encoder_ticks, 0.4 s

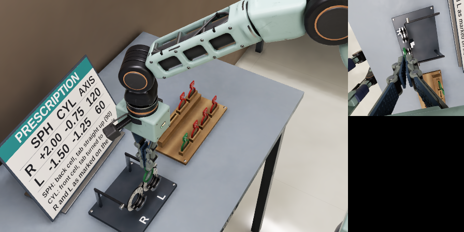R joints -23 34 -2 89 1 56 -67, 531 205 193, 0 0 -100, 100 -2 0, 2. Torso joints 442. Base. Camera 139 723 1044, 35 -58 -74, -86 -51 -2
1781,2434,2029,3065,2060,2690,1282,2,442,0,0,2048

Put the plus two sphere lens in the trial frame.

1744,2486,2038,3040,2057,2662,1328,0,442,0,0,2048
